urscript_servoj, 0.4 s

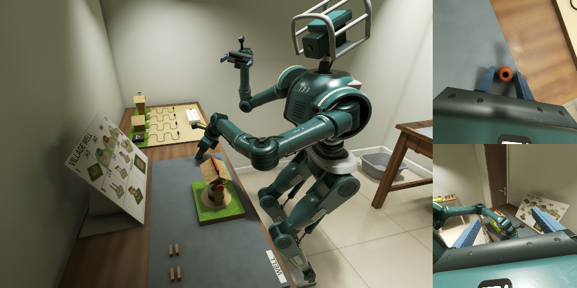R joints 47 33 12 129 -79 82 -10, 367 -161 1248, 38 92 -7, 91 -36 20, 110. L joints 75 22 -84 93 -125 72 50, 545 8 871, 44 -19 -88, -41 -91 0, 42. Torso joints 353. Base. Camera 507 906 1409, -4 -88 -48, -100 6 -2
servoj([0.8251, 0.5833, 0.2174, 2.2498, -1.3865, 1.4249, -0.1830]) # right
rq_move(0) # right
servoj([1.3067, 0.3789, -1.4681, 1.6240, -2.1902, 1.2499, 0.8669]) # left
rq_move(157) # left
set_torso([0.353])
set_base([0.000, 0.000, 0.0000])

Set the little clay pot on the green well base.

servoj([1.3160, 0.3799, -1.4621, 1.6289, -2.1810, 1.2600, 0.8659]) # left
rq_move(185) # left
set_base([0.000, 0.000, 0.0001])
